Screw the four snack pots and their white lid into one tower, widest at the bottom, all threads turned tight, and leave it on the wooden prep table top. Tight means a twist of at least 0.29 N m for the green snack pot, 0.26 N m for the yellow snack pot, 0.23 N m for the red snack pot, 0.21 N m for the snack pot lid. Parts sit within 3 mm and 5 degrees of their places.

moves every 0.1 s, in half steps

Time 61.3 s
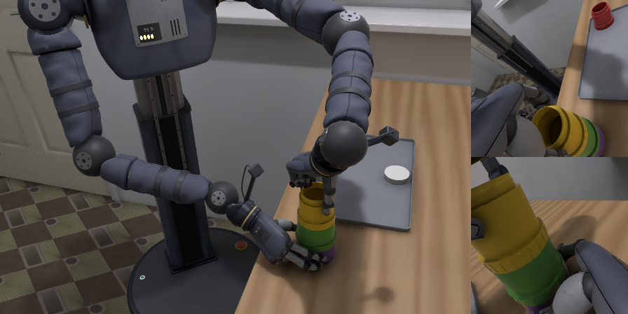C537 R526697426584553514517499401074t516501625i524590626m507591625r490543556l478542551e407658469 L527663426499600500535500406060t515492624i524417625m506416625r490457556l478458551e547601476

Rt498530498 L499500498
Lt497481498i499509500m500510499
Lt499497500i500502500m500502500
L500498500t500501500i500499500m500499500e502490499
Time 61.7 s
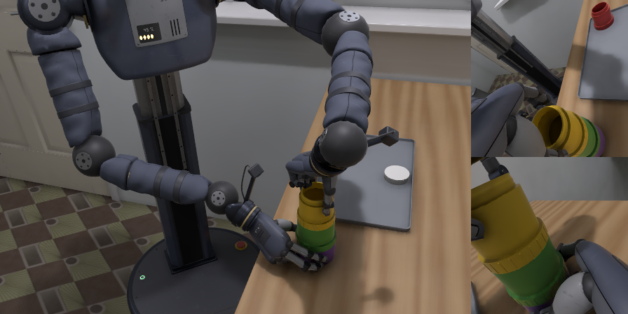C537 R526697426584553514517500402074t516501625i524590626m507591625r490543556l478542551e407658468 L527663426499600500535500406062t516493624i524416625m506415625r490457556l478458551e547601475

Lt499502500i500498500m500498500e502486499
L499496498t499503500i500497500m500497500
L499492498t499506500i500495500m500494500r500501501l500501501
L500482500t500512500i500486500m500486500r500501502
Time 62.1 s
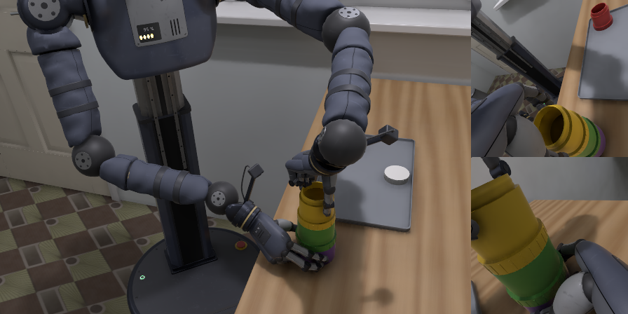C537 R526697426583553515518500402074t515501625i524590626m507591625r490543556l478542551e407658468 L527661426500600500534500406073t515498624i524411625m506410625r490457556l478458551e547599475

L501460502t500510500i500488500m500489500r500502506l501502505e510468501
L505444513500494500500t500505500i499493500m500494500r500501504l501501504e526454513
L516440541500482500500i499500500r500501507l501501506e556456542
Re499504498 L528456571500462500500t500497501i499502501m500501500r500501506l501501505e584476577
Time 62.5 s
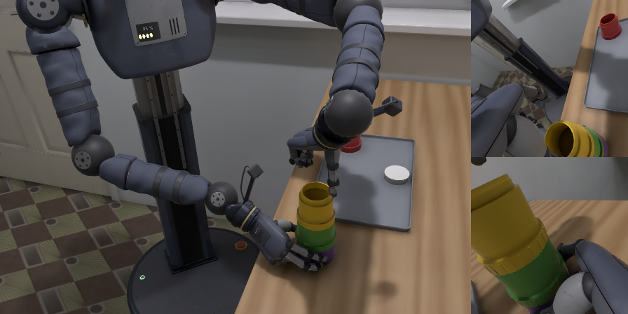C537 R526697426583553515518500402074t515501625i524590626m507591625r490543556l478542551e407657468 L529650431500600499543499410089t515505624i524401625m506401626r490459563l479460557e554591479

L540492597500436500500t500488502i500506501m500505500r500501503l500501503e600496614
L546522612501418502500t500498500i500501500m500501500r500500502l500500502
L547532618501412502500t500489501i500505501m500505500r500500499l500500499
L545534617501410502500t500505499i500498500m500499500r500500501l500500501
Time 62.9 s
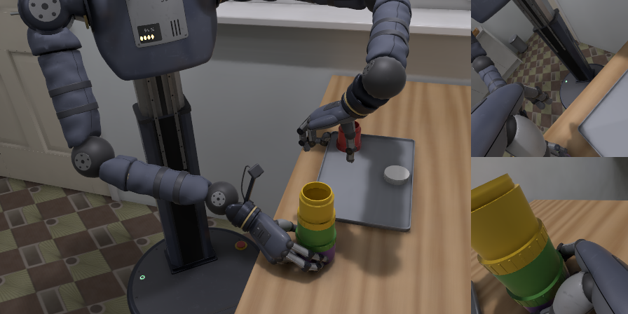C537 R526697426583553515518500402074t515501625i524590626m507591625r490543556l478542551e406658467 L539654455501600499586499449076t515497626i523406626m506405626r490460565l478461559e574592509

L544534615501410502500t500497500i500502500m500504500r500500499l501500500
L544534615501410502500t500506499i500498499m500498500r500500501
L545532614501410502500
L545532614498412501500
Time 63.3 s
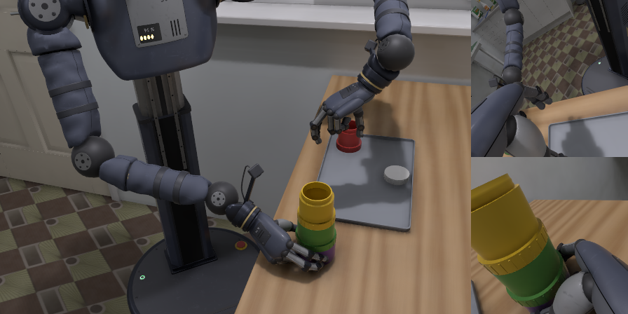C537 R526697426583553515518500402074t515501625i524590626m507591625r490543556l478542551e406658467 L548661480500600500599500514082t515501625i523404626m506404626r490460566l479461559e580590549

Rt501530499m499485499 L545532614498412501500
L544532615501412502500e446448654
L545532614501412502500e434448635
L543532606500420500500e429456615
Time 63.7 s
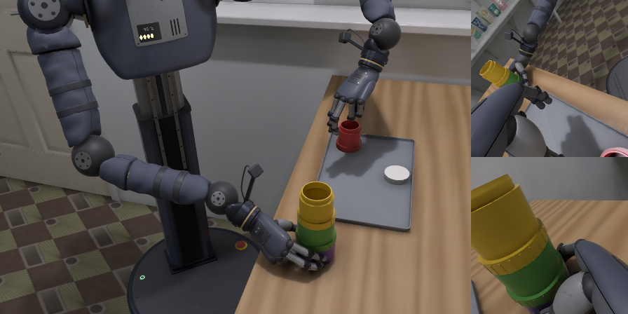C537 R526697426583553515518500402074t515501625i524590626m506591625r490543556l478542551e407658468 L556667501500600500575501566084t515502625i523404626m506404626r490460566l479461559e569579582

L539528595500440500500e438468585
L531522577500462500500
L524516555499482498500
L514512538502494499500
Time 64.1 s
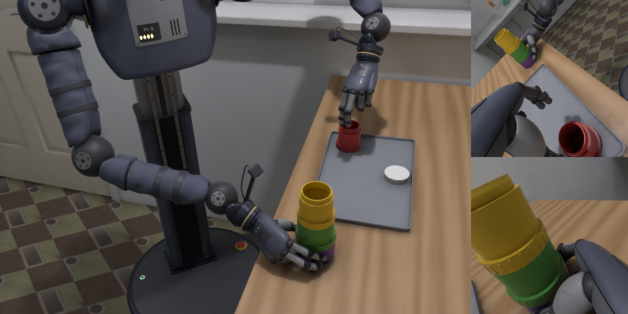C537 R526697426583553515518500402074t515501625i524590626m506591625r490543556l478542551e407658468 L564673520500600499550501587084t515502625i523404626m506404626r490460566l479461559e558575596

L508506518
hold
L499500498500500500500
hold
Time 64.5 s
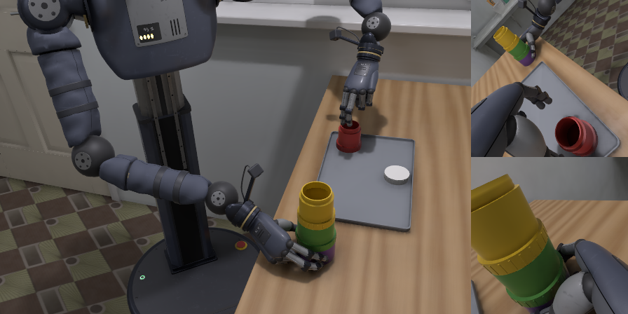C537 R526697426583553515518500402074t515501625i524590626m506590625r490543556l478542551e407658468 L564673521500600500549500587084t515502625i523404626m506404626r490460566l479461559e557575597

hold
L499512503t500501500
L497526504t500496501i500502501m500502500r500500499
L497538504t500499500i500503500m500503500r499500500
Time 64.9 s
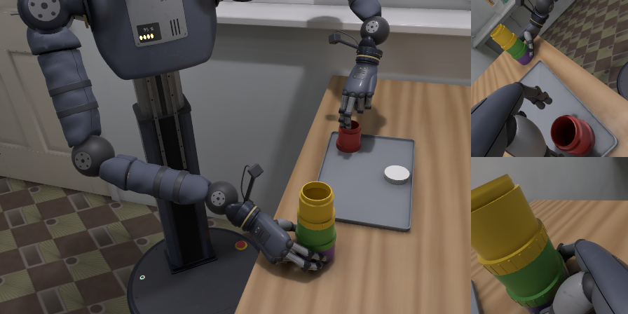C537 R526697426583553515518500402074t515501625i524590626m506590625r490543556l478542551e407658468 L564677521500600500549500587082t515501625i523404626m506405626r490460566l479461559e558576596

L497546504502500499500t500498500i500504500m500505500r500500501
L497544504t500500499i500502499m500505500r500500501
L498536501t500495500i500506500m500508500
L500526500t500491500i500511500m500512500
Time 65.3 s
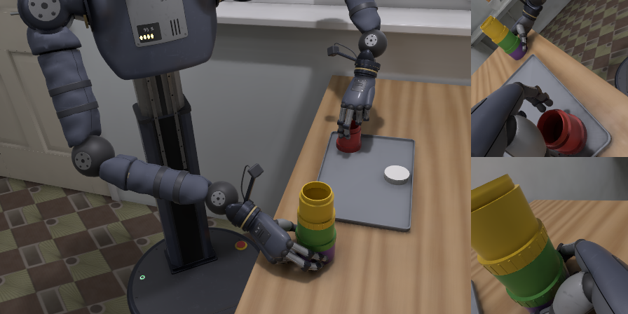C537 R526697426583553515518500402074t515501625i524590626m506590625r490543556l478542551e407658468 L563686522500600500549500587072t515498625i523410626m506412626r490460566l479461559e561580593

L500518500t500490500i500512500m500512500
L500510500t500491500i500510500m500511500
Lt500492500i500504500m500505500
Lt500504500i500505500m500500499
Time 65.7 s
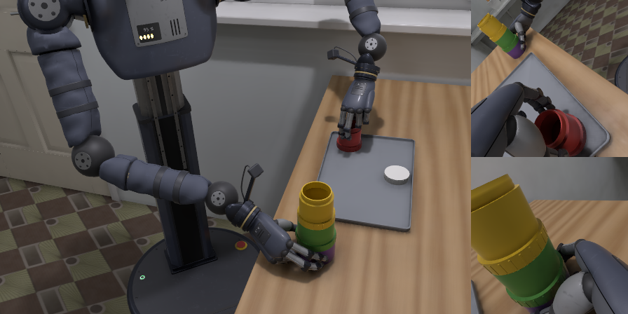C537 R526697426583553515518499402074t515501625i524590626m506590625r490543556l478542551e407658468 L563687522500600500549500587055t515491625i523421626m506421626r490460566l479461559e562581592

Lt500497500i500502500m500503499r500500499
L500496500t501490499i500505499m500506498r500500497l500500498
L499474498t501482498i500505499m500508498
L496448493i500506499r500500497l501500497
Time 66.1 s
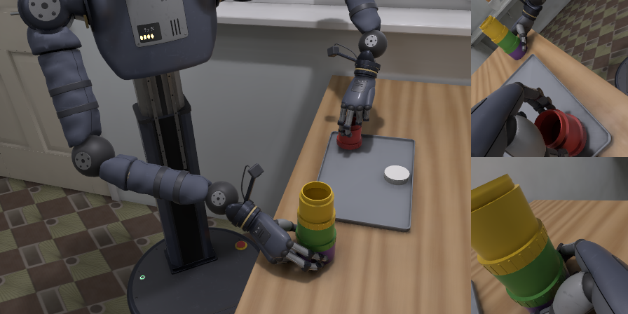C537 R526697426583553515518500402074t515501625i524590626m506590625r490543556l478542551e407658468 L563684522500600500549500587054t515491625i524422625m506422625r490460564l479461557e561580593

Rt502531498i498485500m500486498 L487428468t501483498i499508499m500510498r500500497
L477420442i499509499r500500497l501499498
L468426417r500500497l500500498
L463434401
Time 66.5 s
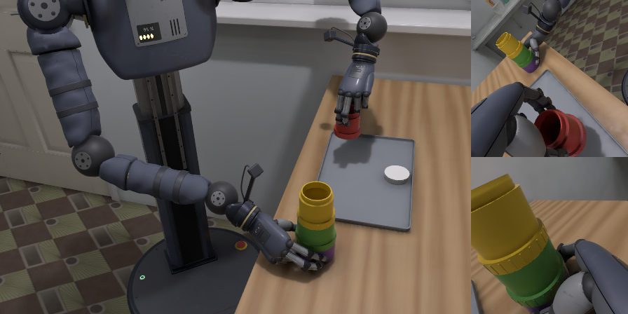C537 R526697426583553515518499402074t515501625i523590626m506591625r490543556l478542551e407658468 L558668508501600500550499587053t515491624i524423625m506423625r490460560l479460555e562573592

L459438394500498500500t500483499r500500497l500500498
L461440398500492500500
L467450416498478501500
L473460435498464501500i499507499r500499498l500499498
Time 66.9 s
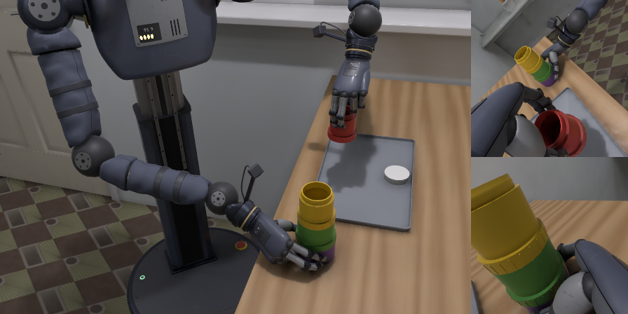C537 R526697426583553515518499402074t516501625i523590626m506591625r490543556l478542551e407658468 L550656488501600501540499592053t515491624i524423625m506423625r490460558l479460553e569574581

L476466445498456501500
L479468445500452500500
L481470444500448500500r499499499l500499499
L481472444498446501500
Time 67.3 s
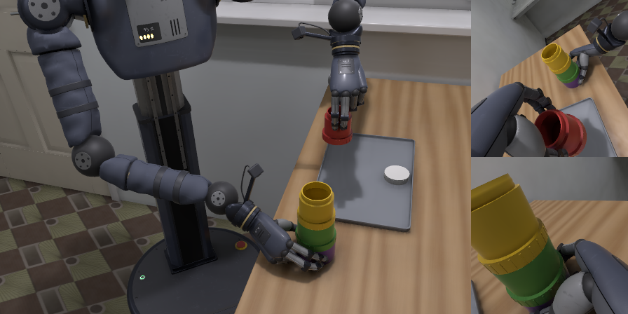C537 R526697426583553515518499402074t516501625i523590626m506591625r490543556l478542551e407658468 L546649477501600501506499600053t515491624i524423625m506423625r490459556l478459551e573578575

L480472443498444501500
L475470431500434500500r500498499
L469464416500420500500
L466466407499414498500e518566302
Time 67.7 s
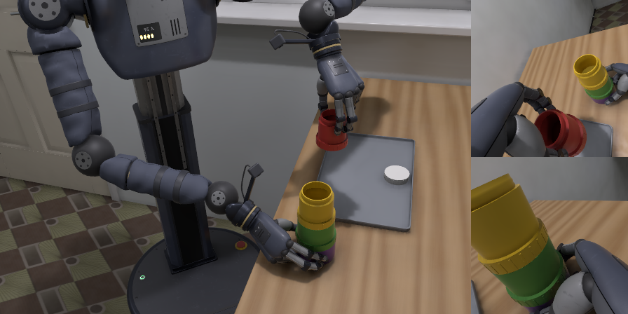C537 R526697426583553515518499402074t516501625i523590626m506591625r490543556l478542551e407658468 L540642461500600500455500589053t515491624i524423625m506423625r490457556l478458551e580590552

L464472403499412498500
L461480401500410500500
L455490399503408501500e434514292
L459498402502414499500e426470322
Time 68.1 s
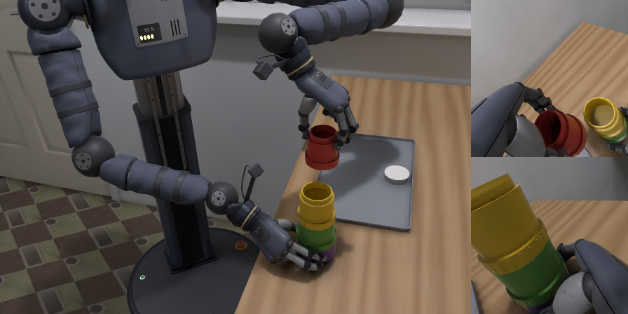C537 R526697426583553515518499402074t516501625i523590626m506591625r490543556l478542551e407658468 L532639440499600500410499543053t515491624i524423625m506423625r490457556l478458551e573599507

Rt500531498 L466500409501430497500e429446364
L474508432500452500500e439450406
L484520459500474500500e462468448
L494522481500490500500e479488475
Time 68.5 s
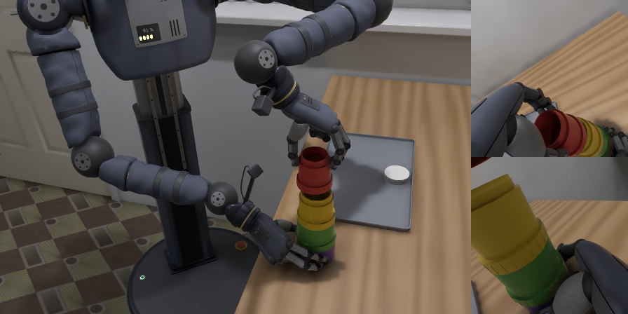C537 R526697426583553515518499402074t515501625i523590626m506591625r490543556l478542551e407658468 L527642427501600501401500513053t515491624i524423625m506423625r490457556l478458551e560589485

L499512494e493496492
Le500498500
hold
hold
